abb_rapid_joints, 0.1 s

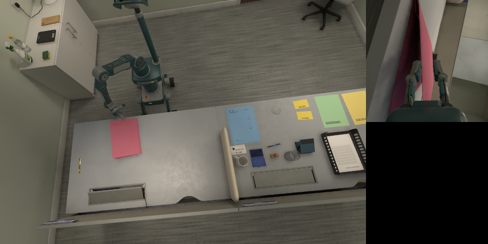R joints 45 56 107 -89 -75 99, 499 -201 802, 74 63 -24, 8 27 96, 20. Base. Camera 1074 434 2302, -30 -5 -95, 10 99 -9
MoveAbsJ [44.6,55.8,106.9,-89.4,-75.2,98.8], vmax, fine, tool0;
g_MoveTo 20.0;
Set_base [0.0,0.0,0.0];

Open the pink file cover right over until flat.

MoveAbsJ [41.8,56.1,103.9,-87.9,-73.6,100.3], vmax, fine, tool0;
g_MoveTo 19.9;
Set_base [0.0,0.2,0.0];
